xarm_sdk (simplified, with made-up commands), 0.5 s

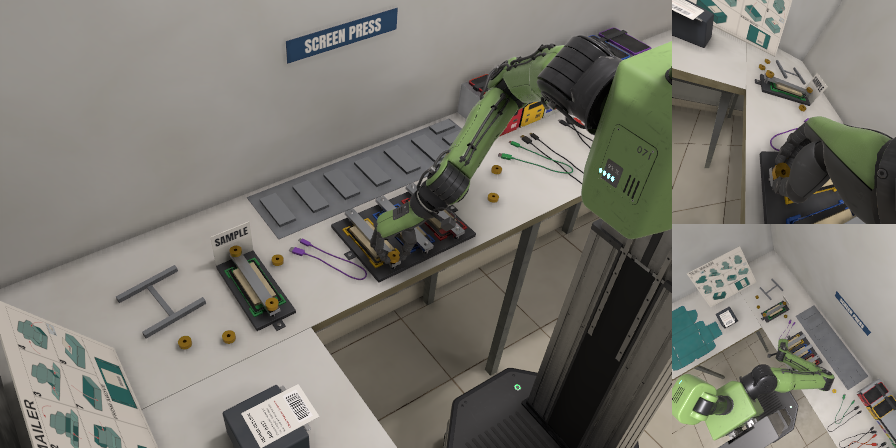R 278 -351 51, -2 3 -100, 83 -55 -3, 18, tips 14 29 124, 23 61 125, 5 63 125, -10 43 56. Base. Camera 899 438 1128, -37 -61 -70, -85 52 -1
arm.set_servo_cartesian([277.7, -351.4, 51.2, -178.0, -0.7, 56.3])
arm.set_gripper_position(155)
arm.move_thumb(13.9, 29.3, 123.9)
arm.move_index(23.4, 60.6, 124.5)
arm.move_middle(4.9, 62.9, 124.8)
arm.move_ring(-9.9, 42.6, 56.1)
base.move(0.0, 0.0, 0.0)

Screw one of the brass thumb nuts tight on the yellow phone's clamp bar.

arm.set_servo_cartesian([277.8, -352.7, 51.1, -175.6, -1.6, 38.8])
arm.set_gripper_position(42)
arm.move_thumb(13.9, 27.9, 123.9)
arm.move_index(23.5, 60.9, 124.3)
arm.move_middle(4.8, 64.1, 124.8)
arm.move_ring(-9.9, 42.4, 55.8)
base.move(0.1, 0.0, 0.0)
